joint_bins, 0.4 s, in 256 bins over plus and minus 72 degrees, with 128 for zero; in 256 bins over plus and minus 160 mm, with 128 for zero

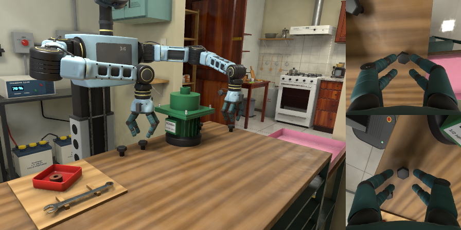R joints 82 39 -94 111 -99 84 -133, 416 -102 950, 0 0 -100, 89 45 0, 39, tips 19 -27 131, 19 27 131, -19 27 131, -19 -28 131. L joints 91 51 -104 73 -86 77 103, 555 347 949, 0 0 -100, 16 99 0, 25, tips 19 21 131, 19 -21 131, -19 -21 131, -19 21 131. Torso joints 751. Base. Camera 1072 -701 1253, -63 74 -25, 76 65 3

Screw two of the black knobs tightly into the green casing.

124 127 124 125 123 123 125 64 128 132 128 128 124 128 128 124 129 128 131 129 123 126 127 125 127 123 139 58 128 128 128 128 128 128 128 128 128 128 128 128 128 128 128 128
